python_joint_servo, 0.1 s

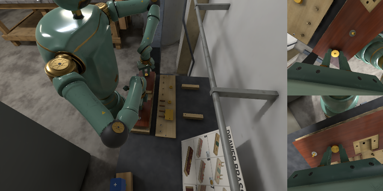R joints 83 42 -105 128 93 -93 124, 334 -150 91, 0 0 -100, 10 100 0, 24. L joints 103 27 -127 126 91 -70 -122, 331 120 90, 1 0 -100, -90 -44 0, 24. Torso joints 324. Base. Camera 451 -567 811, -13 56 -82, 99 14 -6
right.servo_j([1.448, 0.734, -1.838, 2.239, 1.621, -1.619, 2.161])
right.gripper.move(0.024)
left.servo_j([1.794, 0.475, -2.219, 2.205, 1.583, -1.224, -2.122])
left.gripper.move(0.024)
torso.move(0.324)
base.move(0.000, 0.000, 0.000)

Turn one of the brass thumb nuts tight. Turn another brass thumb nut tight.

right.servo_j([1.447, 0.733, -1.840, 2.240, 1.620, -1.617, 2.197])
right.gripper.move(0.013)
left.servo_j([1.792, 0.474, -2.219, 2.203, 1.586, -1.223, -2.147])
left.gripper.move(0.014)
